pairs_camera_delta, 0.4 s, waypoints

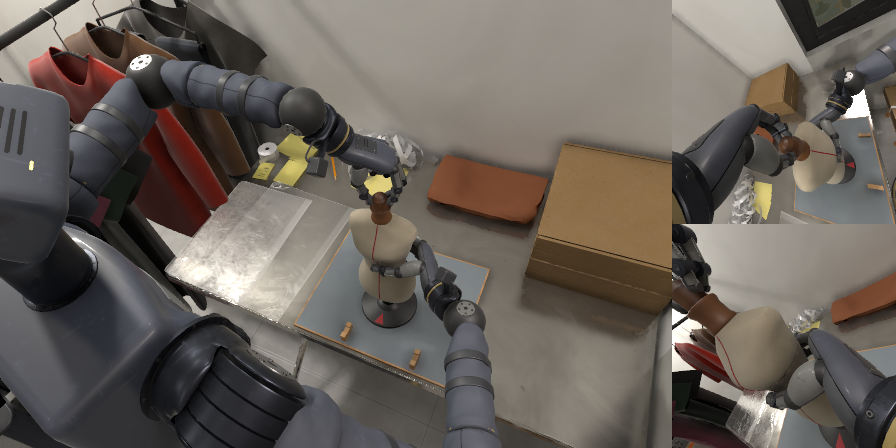R 101 58 952, -85 -14 50, 43 -73 53, 70, tips 14 4 124, 21 89 126, 4 88 125, -13 87 121, -28 106 101. L 79 -48 831, 13 63 76, -99 10 9, 19, tips 16 -30 124, 23 -65 125, 6 -63 125, -10 -41 57, -22 -42 52. Base. Camera 1005, -14 -63 -76

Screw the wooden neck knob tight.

R: position x=+1 y=+0 z=+0 rotation rx=-0.7 ry=-0.2 rz=-0.4 grip=-14 thumb thumb_x=+2 thumb_y=+20 thumb_z=-1 index index_x=+0 index_y=-10 index_z=+0 middle middle_x=+0 middle_y=-6 middle_z=+0 ring ring_x=+0 ring_y=-3 ring_z=+0 little little_x=+0 little_y=+0 little_z=+0 | L: position x=+1 y=-1 z=+0 rotation rx=+5.5 ry=+25.8 rz=+31.0 grip=-14 thumb thumb_x=+2 thumb_y=-26 thumb_z=-10 index index_x=-2 index_y=+14 index_z=-4 middle middle_x=+0 middle_y=+12 middle_z=-5 ring ring_x=-1 ring_y=-1 ring_z=-1 little little_x=+0 little_y=+0 little_z=+0 | base forward=+0 left=+0 turn_left=+0.0
